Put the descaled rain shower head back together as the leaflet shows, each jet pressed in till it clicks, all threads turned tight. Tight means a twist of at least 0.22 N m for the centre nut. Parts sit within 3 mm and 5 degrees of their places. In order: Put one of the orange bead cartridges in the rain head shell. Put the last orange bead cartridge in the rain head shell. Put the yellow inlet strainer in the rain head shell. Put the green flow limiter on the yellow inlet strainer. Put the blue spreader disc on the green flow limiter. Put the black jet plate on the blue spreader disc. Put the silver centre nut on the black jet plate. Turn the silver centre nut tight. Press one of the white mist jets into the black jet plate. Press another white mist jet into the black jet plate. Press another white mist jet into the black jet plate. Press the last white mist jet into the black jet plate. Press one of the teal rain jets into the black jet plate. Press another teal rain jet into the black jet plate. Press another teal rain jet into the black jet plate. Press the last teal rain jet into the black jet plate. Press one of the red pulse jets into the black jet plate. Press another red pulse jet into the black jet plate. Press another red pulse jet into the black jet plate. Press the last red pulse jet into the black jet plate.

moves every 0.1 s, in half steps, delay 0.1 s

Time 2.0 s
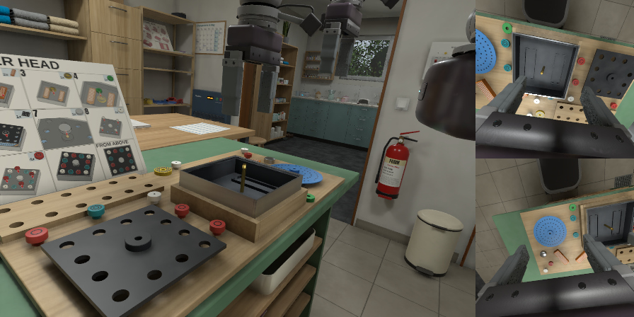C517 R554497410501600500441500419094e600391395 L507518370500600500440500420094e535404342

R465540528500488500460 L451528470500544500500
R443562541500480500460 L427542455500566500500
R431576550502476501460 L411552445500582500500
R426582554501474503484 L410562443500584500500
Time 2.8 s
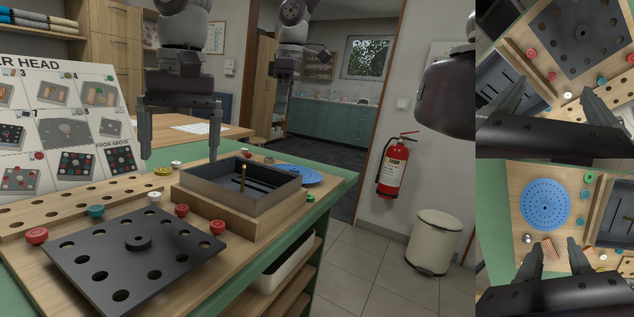C517 R529526429502600499469500405043e571412411 L480538354501600500400501491094e512419338

R429584558502474505500 L501508498
R435588551501476504500
R445586542501478503500
R465572528503486503500
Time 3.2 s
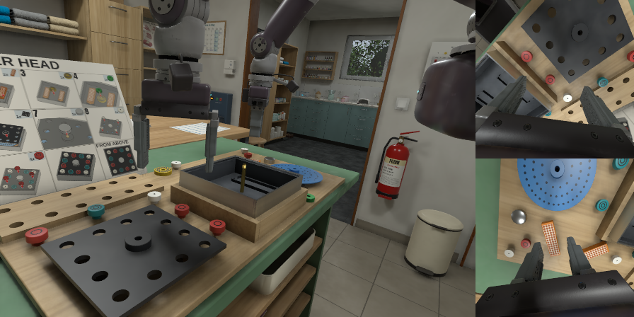C517 R515544441501600499486499401043e558433420 L480540354500600500400500494094e510422338

R482550515503494503500
R496526505
R500506500501498503500
R502498501
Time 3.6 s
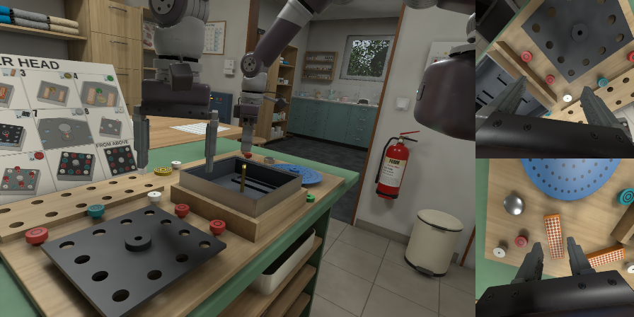C517 R511554444501600500491500400043e554445422 L480540354500600500400500494094e510422338

R502498501
hold
hold
L503496499
R503496499 L504496499
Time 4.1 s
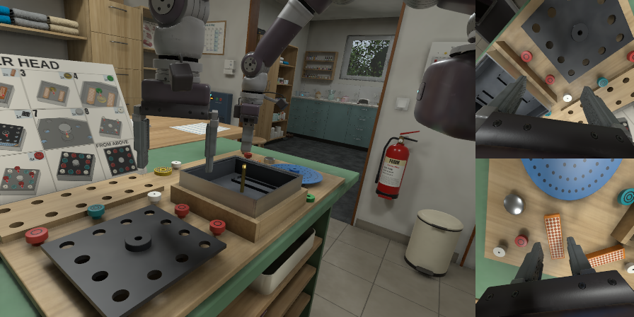C517 R511554444500600500492500400043e554445422 L480540354500600500400500494094e510422338

hold
hold
hold
R500522500500506500500
R498546499500510500500
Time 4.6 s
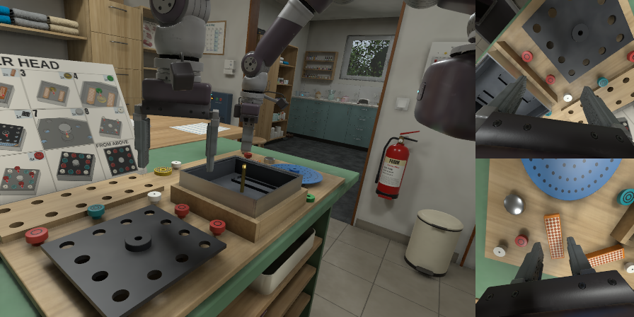C517 R511554444500600500492500400043e554445422 L480540354500600500400500494094e510422338

R498546499
R501534498
R503522499
R503512499
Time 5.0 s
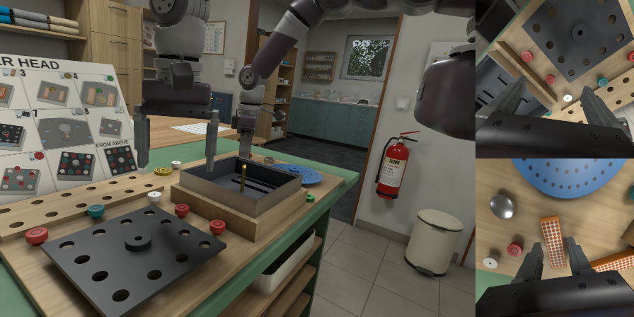C517 R510562444500600500487500401043e552453423 L480540354500600500400500494094e510422338

hold
R503500499500500500475
hold
hold
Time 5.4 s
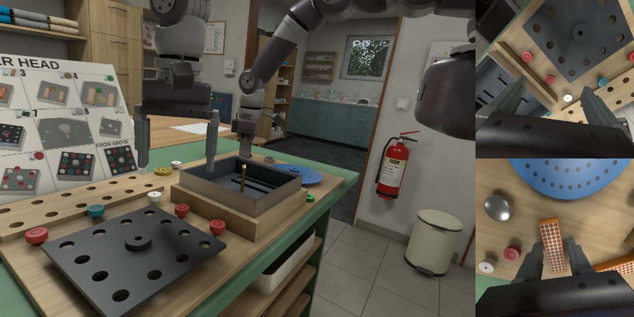C517 R510564444500600500487500401043e552455423 L480540354500600500400500494094e510422338

hold
R503492499
R502468494500502500500
R504442482500506500500
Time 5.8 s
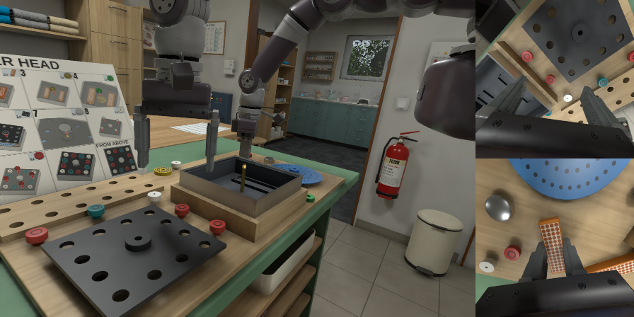C517 R510563444500600500487500401029e552454423 L480540354500600500400500494094e510422338

R507422451500514500500
R510420419500520500500
R513434392498526499500
R513456379498530499500
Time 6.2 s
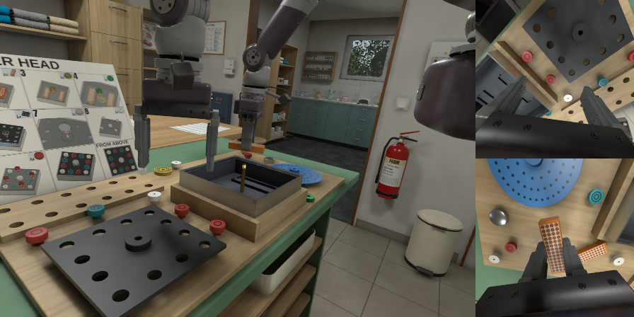C517 R511550434499600501478501402029e554439416 L480540354500600500400500494094e510422338

R516472372498532499500
R514482369498534499500
R516490372496534499500
R514498382496530501500
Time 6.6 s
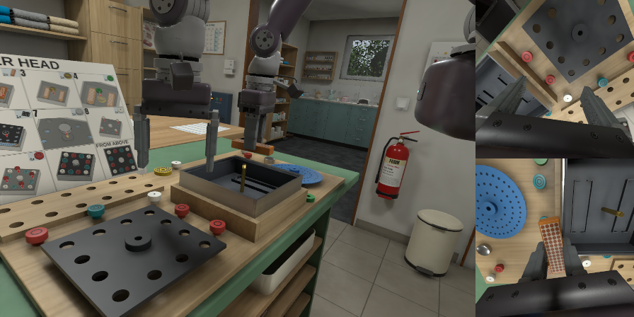C517 R514543405500600501453501412029e554429400 L480540354500600500400500494094e510422338

R511512415497522501500
R508524452498512499500
R505524479
R502518494
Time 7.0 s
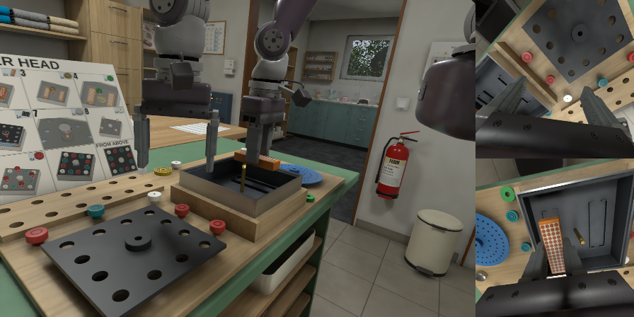C517 R515545389500600501442501419029e553429389 L480540354500600500400500494094e510422339

R502510501
hold
hold
hold
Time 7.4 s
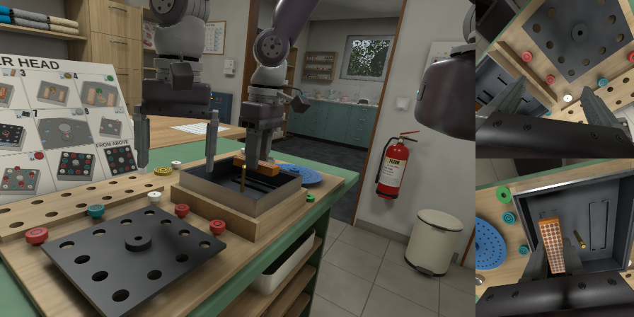C517 R515548389500600500442500419029e552431388 L480540354500600500400500494094e510422338

hold
R506518502
R508536503502500501500
R508536503
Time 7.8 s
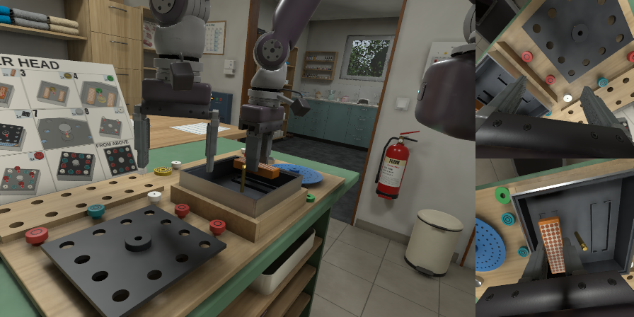C517 R515550389500600500442500419029e552433388 L480540354500600500400500494094e510422338

R504526501
R504518501
R502512501
R502508501
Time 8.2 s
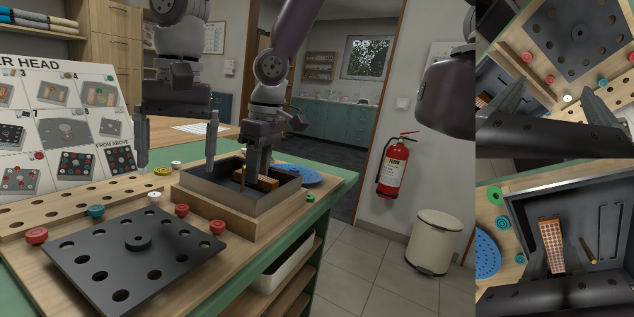C517 R516556389500600501442501419029e550438388 L480540354500600500400500494094e510422338

R502508501
hold
hold
hold
R503500499500500500510
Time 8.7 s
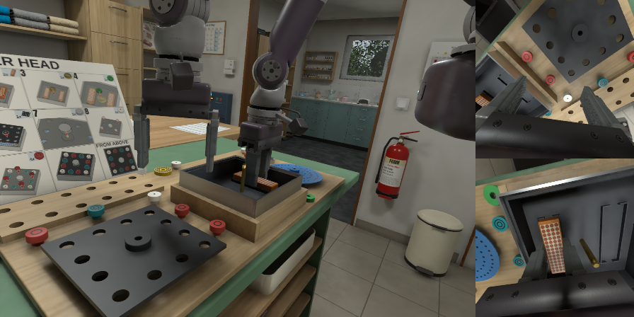C517 R516558389500600501442501419029e549439388 L480540354500600500400500494094e510422338

R503500499500500500506
hold
R502498501
R504484501
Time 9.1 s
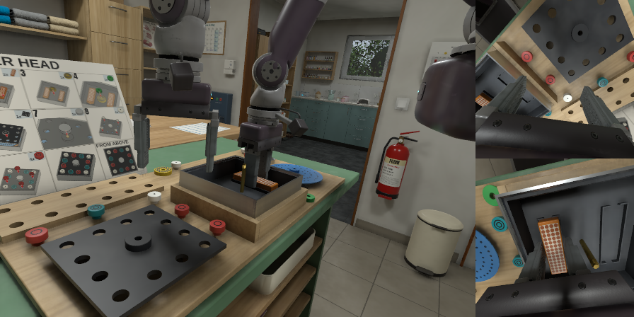C517 R516558389500600501442501419035e549439388 L480540354500600500400500494094e510422338

R504458501
R506426502 L505498515
R507400505500496500500 L508500537
R527402520500480500500 L512504568500502500460
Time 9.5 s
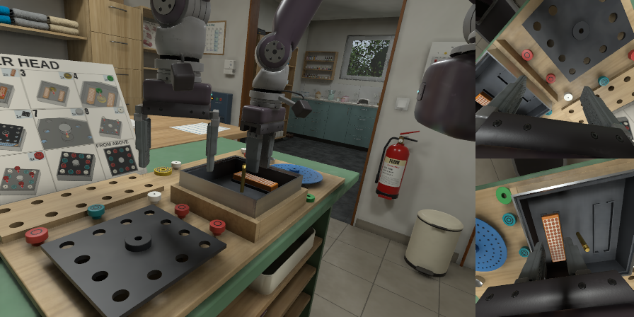C517 R516547389500600501442501419035e552432388 L480540356500600500400500494094e510422339

R560432547500454500500 L517508595500500500460
R584470570501434498500 L519508613500500500465
R593500578501426498500 L520508617
R596516576501424498500 L519510619
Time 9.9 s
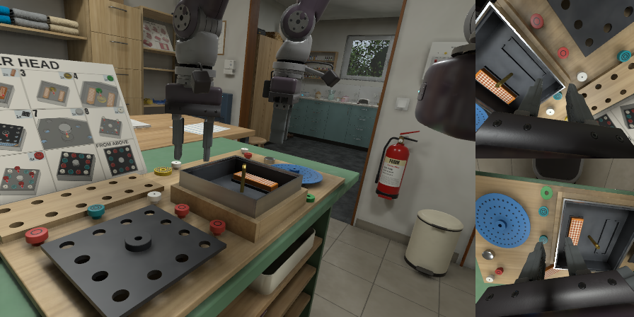C517 R529535400499600500475500403035e562418394 L483542376501600499400500494042e513427350

R593522573501426498500 L520510617
R579520560503438499500 L521510615502500501500
R557514542503456499500 L518510617
R536508525503472499500 L518516612
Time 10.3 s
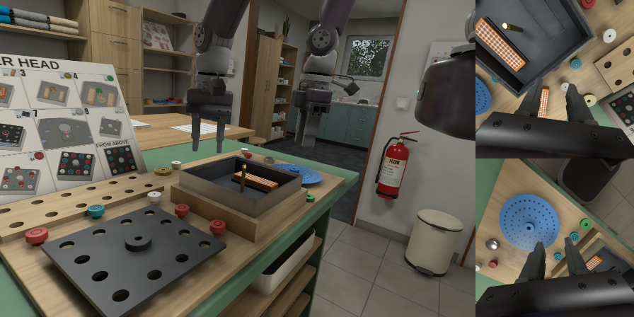C517 R546540413499600499523500403035e568416405 L487545401500600499400500494042e518435364

Re496502511 L516526603
R506500502501498498500 L513534577
L507536545
L504528518
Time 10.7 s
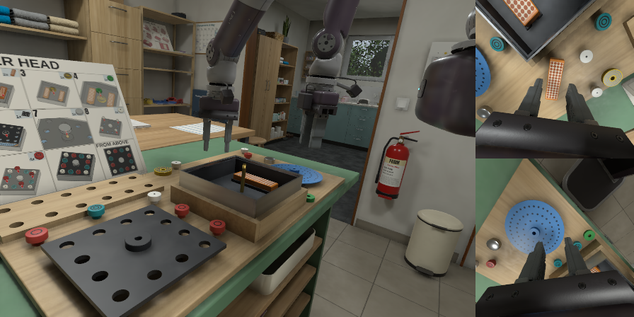C517 R549540416500600500531500405035e569416408 L490550420500600499400500494042e521450375

R501498496 L502512505
hold
hold
hold
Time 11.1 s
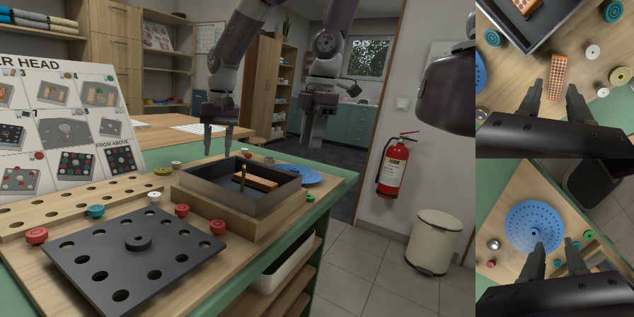C517 R549540415500600500531500405035e569416408 L491554423500600500400500494042e522455376

hold
hold
L501498496
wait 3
L499520497500496500500
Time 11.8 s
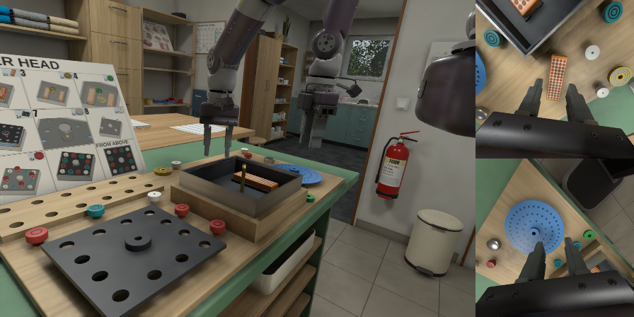C517 R549540415500600500531500405035e569416408 L491554422500600500400500494042e522454376

L498540499500492500500
L498544499500494500500
L501534498
L501522498
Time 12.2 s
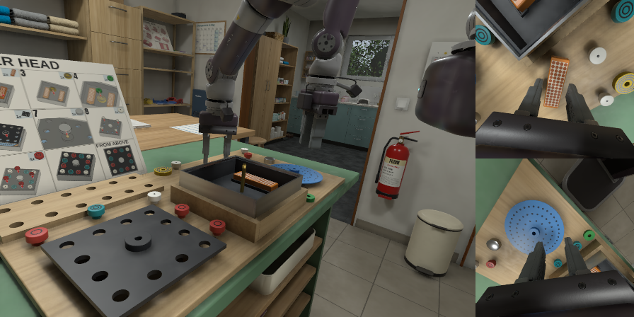C517 R549540415500600500531500405035e569416408 L490560422501600500400500491042e521461377

L503510499
hold
L503500499500500500475
L501498498
